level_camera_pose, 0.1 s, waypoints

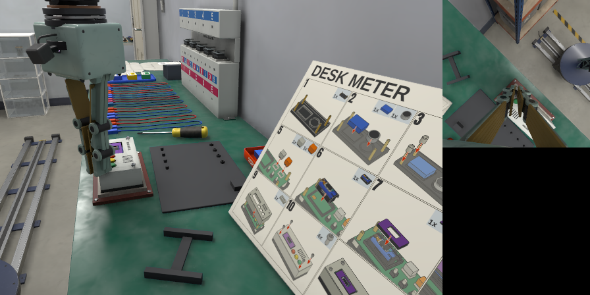R -223 267 546, 0 100 0, -83 0 56, 8. Base. Camera 346, 1 40 92, 100 -1 0
R444567387500600500417500556008 B500500500

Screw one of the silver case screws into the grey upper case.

R443567388500600500454500589007
